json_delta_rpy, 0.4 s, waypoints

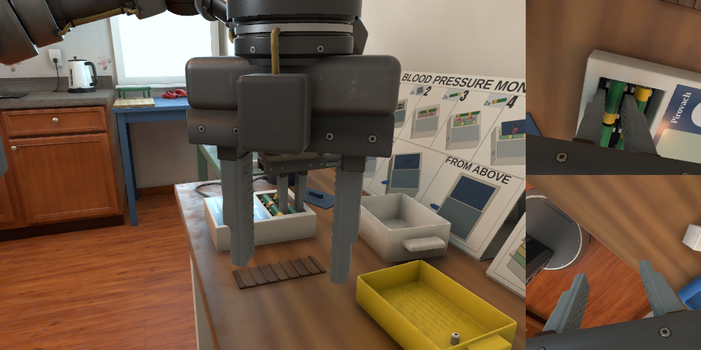R 385 -257 188, 0 0 -100, 77 -64 0, 54. L 562 101 46, 0 -1 -100, -100 9 0, 19. Camera 292 -447 310, 35 88 -32, 93 -37 -1

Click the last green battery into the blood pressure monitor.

{"right": {"position": {"x": -0.4, "y": 0.6, "z": 0.5}, "rotation": {"roll": 0.1, "pitch": 0.3, "yaw": 0.5}}, "left": {"position": {"x": 0.2, "y": 0.0, "z": 14.8}, "rotation": {"roll": 0.1, "pitch": 0.2, "yaw": 0.0}, "grip": 0.13}}
